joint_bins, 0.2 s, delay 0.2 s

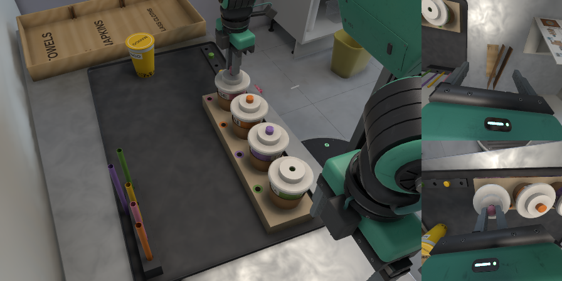R joints 86 39 -91 125 -95 89 -103, 445 -119 925, 1 0 -100, -15 99 0, 18. L joints 102 69 -84 98 97 -106 30, 548 452 1096, 0 0 -100, 1 100 0, 99. Torso joints 606. Camera 764 569 1516, -23 -61 -76, -94 35 -1

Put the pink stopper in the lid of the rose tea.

128 128 128 128 127 128 128 28 128 128 128 128 128 128 128 229 128
